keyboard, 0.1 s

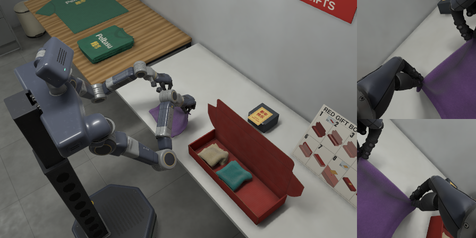R -48 1267 1201, 4 100 4, 71 -5 71, 0, tips 13 38 126, 25 50 125, 7 53 127, -10 43 56, -22 42 51. L -156 1266 1355, 5 100 2, -90 5 -42, 0, tips 15 -38 127, 26 -49 125, 6 -51 127, -10 -43 56, -22 -42 51. Base. Camera 1382, -5 74 67, 100 7 0

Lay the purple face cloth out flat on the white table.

R> d13 f14 w9 L> d13 f14 w9 k1 j1
